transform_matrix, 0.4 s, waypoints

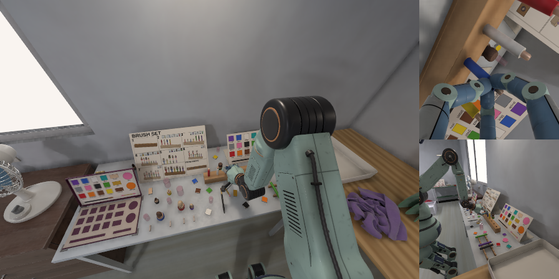R 502 -2 80, 82 9 -56, 56 4 83, 2, tips 0 -5 145, 10 3 147, -11 3 146. Base. Camera 56 193 730, 73 -15 -67, -20 -98 0
matrix: -0.099 0.563 0.820 0.502 0.995 0.042 0.091 -0.002 0.017 0.825 -0.565 0.080; gripper: 0.002; thumb: 0.000 -0.005 0.145; index: 0.010 0.003 0.147; middle: -0.011 0.003 0.146
base: 0.000 0.000 0.000

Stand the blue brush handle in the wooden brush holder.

matrix: -0.099 0.563 0.820 0.502 0.995 0.042 0.091 -0.002 0.016 0.825 -0.565 0.080; gripper: 0.015; thumb: 0.000 -0.014 0.146; index: 0.016 0.007 0.147; middle: -0.016 0.007 0.147
